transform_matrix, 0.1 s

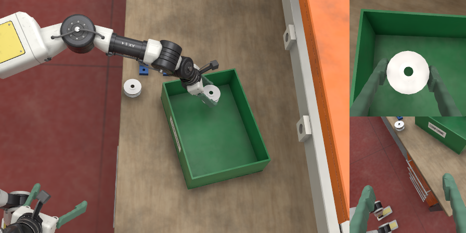R 420 -72 374, 25 64 -73, 94 -34 2, 124. L 891 396 145, 55 7 -84, 12 -99 0, 70. Camera 639 -372 1521, 8 44 -90, 100 -1 8
right matrix: 0.237 0.939 0.248 0.420 0.692 -0.342 0.635 -0.072 0.682 0.021 -0.731 0.374; gripper: 0.124
left matrix: 0.829 0.123 0.546 0.891 0.103 -0.992 0.067 0.396 0.550 0.001 -0.835 0.145; gripper: 0.070

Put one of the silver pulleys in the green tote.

left matrix: 0.828 0.123 0.547 0.890 0.103 -0.992 0.067 0.396 0.551 0.001 -0.835 0.133; gripper: 0.050
